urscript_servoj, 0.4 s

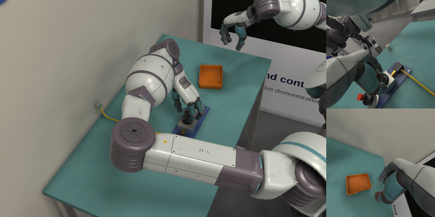R joints 117 49 -56 123 64 -102 62, 689 -164 183, 0 0 -100, 100 0 0, 41, tips 22 28 153, 30 88 155, 6 89 154. L joints -36 136 75 103 135 -101 -117, 604 179 84, 0 -2 -100, 100 7 0, 46, tips 21 -25 153, 30 -91 155, 6 -91 154. Torso joints 282. Camera -91 822 1133, 54 -42 -73, -65 -75 -5
servoj([2.0470, 0.8610, -0.9780, 2.1452, 1.1212, -1.7762, 1.0842]) # right
rq_move(168) # right
set_thumb([0.022, 0.028, 0.153]) # right
set_index([0.030, 0.088, 0.155]) # right
set_middle([0.006, 0.089, 0.154]) # right
servoj([-0.6314, 2.3685, 1.3064, 1.8063, 2.3498, -1.7710, -2.0468]) # left
rq_move(156) # left
set_thumb([0.021, -0.025, 0.153]) # left
set_index([0.030, -0.091, 0.155]) # left
set_middle([0.006, -0.091, 0.154]) # left
set_torso([0.282])

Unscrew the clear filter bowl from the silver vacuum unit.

servoj([2.0526, 0.8575, -0.9760, 2.1429, 1.1239, -1.7802, 1.0844]) # right
rq_move(167) # right
set_thumb([0.022, 0.027, 0.154]) # right
set_index([0.030, 0.088, 0.154]) # right
servoj([-0.5761, 2.4785, 1.2630, 1.8773, 2.1484, -1.9676, -2.5834]) # left
rq_move(182) # left
set_thumb([0.021, -0.033, 0.153]) # left
set_index([0.030, -0.089, 0.155]) # left
set_middle([0.006, -0.085, 0.155]) # left
set_torso([0.279])
